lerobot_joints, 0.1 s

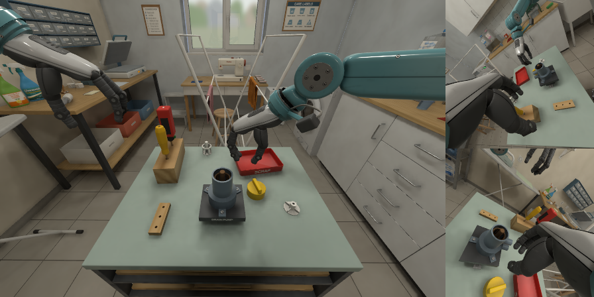R joints 136 34 -111 101 120 -48 -6, 513 -59 1036, 0 0 -100, 43 91 0, 27, tips 15 25 124, 24 67 125, 6 67 126. L joints 97 43 -29 90 98 -112 -13, 491 253 1152, 0 0 -100, -42 91 0, 64, tips 15 -7 125, 24 -86 126, 6 -86 125. Torso joints 213. Base. Head 0 35. Camera 197 0 1283, 82 0 -57, 0 -100 0
{"right_j1.pos": 135.5, "right_j2.pos": 34.3, "right_j3.pos": -111.1, "right_j4.pos": 101.1, "right_j5.pos": 120.0, "right_j6.pos": -47.6, "right_j7.pos": -6.0, "right_grip.pos": 28, "right_thumb_x.pos": 15.4, "right_thumb_y.pos": 25.2, "right_thumb_z.pos": 124.4, "right_index_x.pos": 23.9, "right_index_y.pos": 67.3, "right_index_z.pos": 125.5, "right_middle_x.pos": 6.3, "right_middle_y.pos": 67.2, "right_middle_z.pos": 125.6, "left_j1.pos": 97.1, "left_j2.pos": 42.6, "left_j3.pos": -28.9, "left_j4.pos": 90.3, "left_j5.pos": 98.3, "left_j6.pos": -112.2, "left_j7.pos": -13.0, "left_grip.pos": 66, "left_thumb_x.pos": 15.2, "left_thumb_y.pos": -7.4, "left_thumb_z.pos": 124.5, "left_index_x.pos": 23.7, "left_index_y.pos": -85.8, "left_index_z.pos": 125.5, "left_middle_x.pos": 5.9, "left_middle_y.pos": -86.4, "left_middle_z.pos": 125.3, "t1.pos": 213.1, "forward.pos": 0.0, "left.pos": 0.0, "turn_left.pos": 0.0, "pan.pos": -0.1, "tilt.pos": 35.1}

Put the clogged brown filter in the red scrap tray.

{"right_j1.pos": 139.4, "right_j2.pos": 29.4, "right_j3.pos": -110.4, "right_j4.pos": 103.4, "right_j5.pos": 120.0, "right_j6.pos": -46.1, "right_j7.pos": 1.8, "right_grip.pos": 20, "right_thumb_x.pos": 15.4, "right_thumb_y.pos": 25.2, "right_thumb_z.pos": 123.5, "right_index_x.pos": 23.9, "right_index_y.pos": 66.3, "right_index_z.pos": 125.5, "right_middle_x.pos": 6.3, "right_middle_y.pos": 66.2, "right_middle_z.pos": 125.6, "left_j1.pos": 97.1, "left_j2.pos": 42.6, "left_j3.pos": -28.9, "left_j4.pos": 90.4, "left_j5.pos": 98.3, "left_j6.pos": -112.2, "left_j7.pos": -13.0, "left_grip.pos": 67, "left_thumb_x.pos": 15.4, "left_thumb_y.pos": -8.0, "left_thumb_z.pos": 124.5, "left_index_x.pos": 23.8, "left_index_y.pos": -86.0, "left_index_z.pos": 125.5, "left_middle_x.pos": 5.9, "left_middle_y.pos": -86.6, "left_middle_z.pos": 125.3, "t1.pos": 213.0, "forward.pos": -0.1, "left.pos": -0.1, "turn_left.pos": 0.0, "pan.pos": -0.1, "tilt.pos": 35.1}
